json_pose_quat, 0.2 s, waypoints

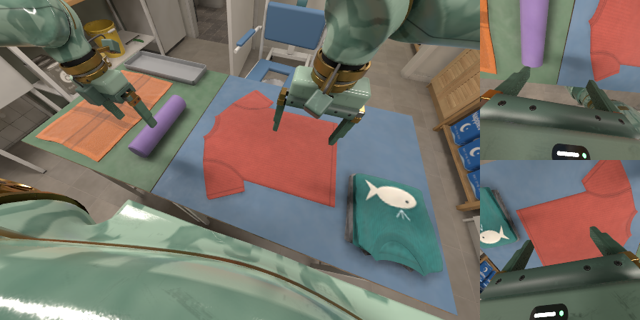R 410 -37 1035, 0 0 -100, 0 100 0, 110. L 353 386 991, 2 -13 -99, -6 -99 13, 110. Base. Camera 151 22 1303, 47 16 -87, 32 -95 0
{"right": {"position": [0.410, -0.037, 1.035], "rotation": [0.001, 0.000, -1.000, 0.000], "gripper": 0.110}, "left": {"position": [0.353, 0.386, 0.991], "rotation": [0.067, 0.997, -0.027, 0.010], "gripper": 0.110}, "base": [0.000, 0.000, 0.000]}

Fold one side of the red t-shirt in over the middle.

{"left": {"position": [0.347, 0.371, 0.964], "rotation": [0.103, 0.991, -0.083, 0.010]}}
